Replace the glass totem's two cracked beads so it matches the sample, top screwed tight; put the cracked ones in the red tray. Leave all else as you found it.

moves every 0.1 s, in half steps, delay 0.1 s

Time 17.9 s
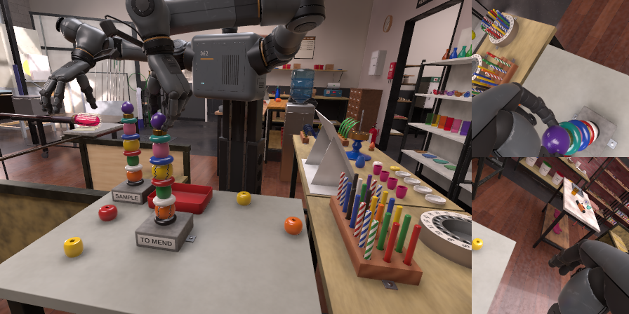C519 R386526432499600500457500410096t517487622i529606623m506607625r482607621e371476540 L464526388468591526420460545017t515476623i526431625m506455564r486457556e544462415

L498500501500500500500
hold
hold
hold
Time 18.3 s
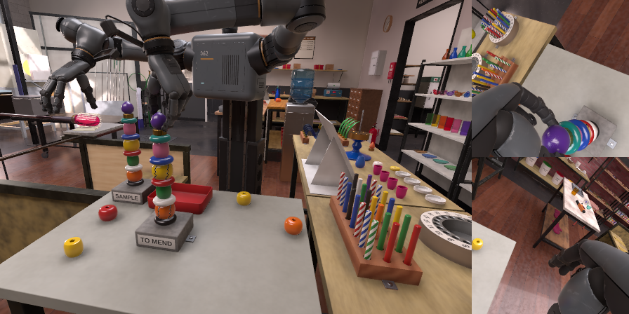C519 R386526432499600500457500410096t517487622i529606623m506607625r482607621e371476540 L464526388468591526420459544016t516476623i526431625m506455564r486457556e544462415

L499498498499506498500t507477493i498525491
L499496496499512498500t503490498i499511497
L499496496499522498500t499500500i500499500
L496498495500532500500t499501500i500499500
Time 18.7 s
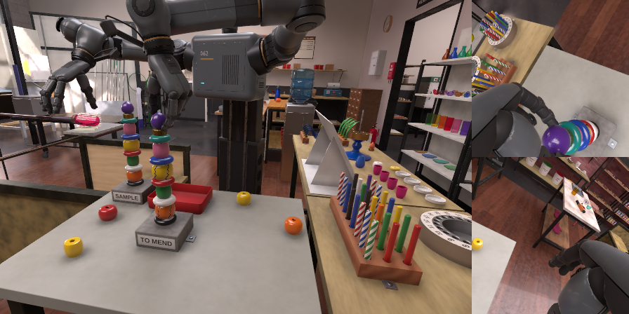C519 R386526432499600500457500410096t517487622i529606623m506607625r482607621e371476540 L464526388469591527422460547017t517477623i526430625m506455564r486457556e545462415

L498498494500544500500t500502500i500499500
L498498494500560500500t500502500i500499500
L496500495500582500500t500505500i500497500m500500501e511500500
L494500496500602500500t501507500i501494500m500501505r500501505
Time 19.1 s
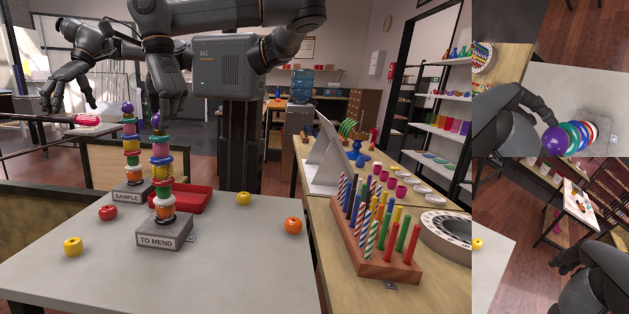C519 R386526432500600500457500410096t517487622i529606623m506607625r482607621e371476540 L463525387480591535441460570021t516479623i526428625m506455564r486457556e546462415

L494500496500610500500t501505500i500496500m500502507r500503506
L493500498500610500500t501502500m500501507r500502507e515506501
L491500499500610500500m500500506r500501506
L492500501500612500500i500501500m500499504
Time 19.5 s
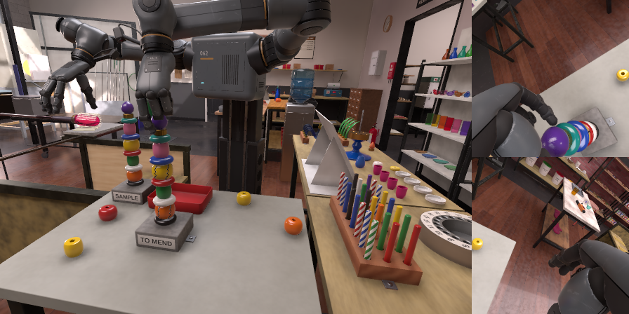C519 R386526432500600500457500410096t517487622i529606623m506607625r482607621e371476540 L463526387511591539508460591028t517485623i526423625m506457570r487459562e548463415

L493500503500612500500e508510499
L493500505500612500500r500501501e502504499
L494498507500612500500m500500501
L495498508502612499500r500500501
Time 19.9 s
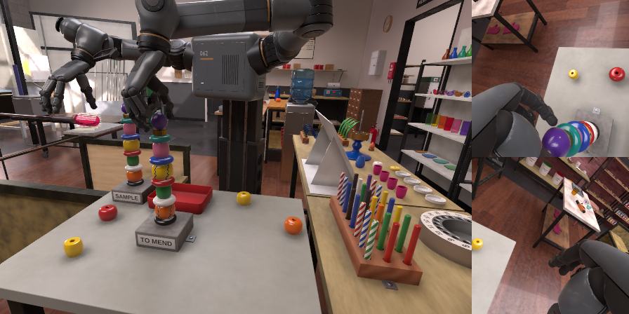C519 R386526432499600500457500410096t517487622i529606623m506607625r482607621e371476540 L462526386537591518573460555028t517484623i526424625m506456574r487459566e550465415

L497500510502612499500
L499502509500612500500e495514498
L502500510500612500500e489506498
L502500510500612500500
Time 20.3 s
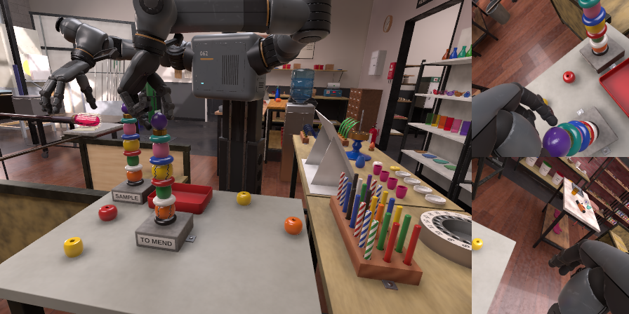C519 R386526432499600500457500410096t517487622i529606623m506607625r482607621e371475540 L461525387538591485590460483028t517484623i526424625m506456575r487460567e549468414

L503498509500612500500
L507500508502612499500
L508500505502612499500e482506498
L508500505500612500500e487504499
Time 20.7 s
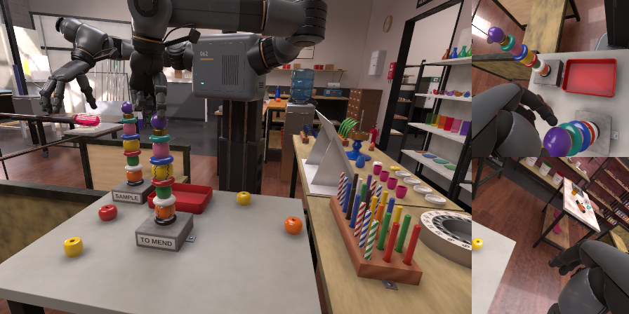C519 R386526432500600500457500410096t517487622i529606623m506607625r482607621e371476540 L461525388514591462547460422028t517484623i526424625m506456575r487459567e546471414

L510498503500612500500e487504499
L510500503500612500500e487502499
L510500498500612500500e494502500
L509498497500608500500e496504500
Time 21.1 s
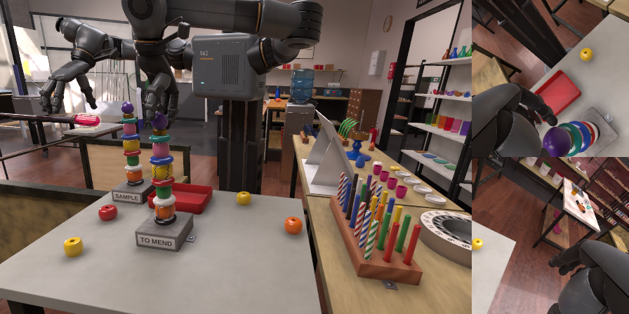C519 R386527432500600500457500410096t517487622i529606623m506607625r482607621e371476540 L462525389481591464473460413028t517484623i526424625m506456575r487459567e544472414

L507500497499590498500e498502501
L503500497500566500500e498498501
L501498497500538500500
hold
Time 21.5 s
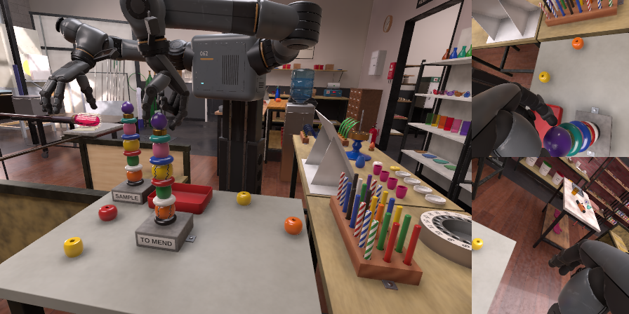C519 R386526432500600500457500410096t517487622i529606623m506607625r482607621e371476540 L463525389462591484424460448028t517484623i526424625m506456575r487459567e543472414

hold
hold
Lt500495501i499506500
hold
Lt500495500i499506500
